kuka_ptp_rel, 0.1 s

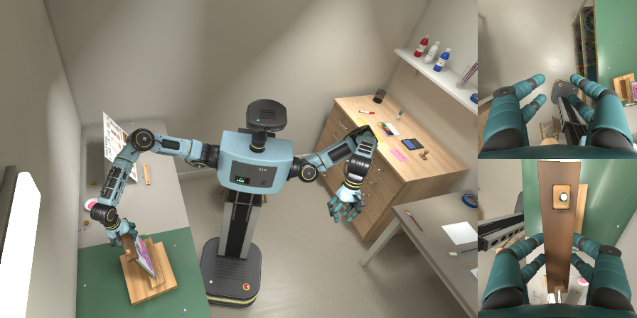R joints -27 122 -4 84 137 -73 46, 404 -486 371, -14 21 -97, 52 -82 -25, 34, tips 19 -24 130, 19 26 131, -19 26 131, -19 -24 130. L joints 32 131 4 119 -45 87 -51, 339 336 646, 31 0 -95, 26 -96 9, 36, tips 19 26 131, 19 -26 131, -19 -26 131, -19 26 131. Torso joints 886. Base. Camera 1074 -96 1589, -71 2 -70, -9 99 12

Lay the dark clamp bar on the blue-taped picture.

R: GRIP(36.9)
R: SET_thumb({thumb_x 0.1, thumb_y -2.4, thumb_z 0.0})
R: SET_index({index_x 0.0, index_y 2.2, index_z 0.0})
R: SET_middle({middle_x 0.0, middle_y 2.3, middle_z 0.0})
R: SET_ring({ring_x 0.0, ring_y -2.3, ring_z 0.1})
L: GRIP(36.3)
